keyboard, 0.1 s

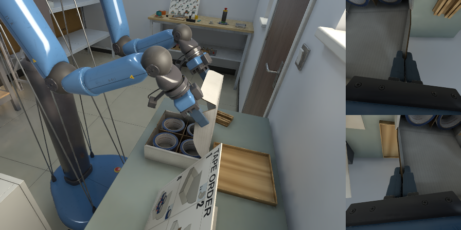R 113 368 488, 62 78 4, -7 1 100, 7. L 180 372 728, 59 70 -40, 56 0 83, 7. Base. Camera 607, 4 59 81, 100 -7 0

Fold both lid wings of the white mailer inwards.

R> a4 f1 w4 e5 l3 x7 L> a5 f2 s2 k1 q5 l2 x7
